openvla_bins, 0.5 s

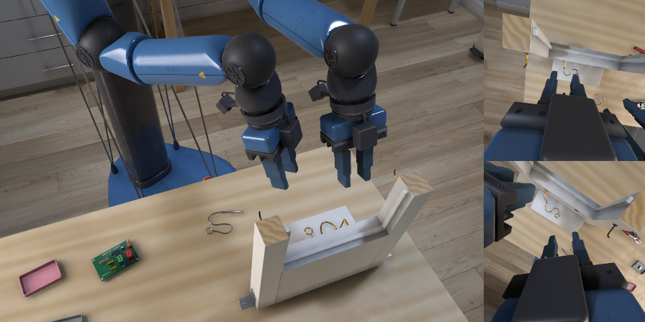R 74 22 685, 28 72 63, -47 68 -56, 31. L 197 24 692, 17 83 53, -94 30 -17, 28. Base. Camera 832, 1 -62 -79

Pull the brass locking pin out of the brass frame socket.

128 154 160 128 128 128 85 127 154 160 128 128 128 77 128 128 128
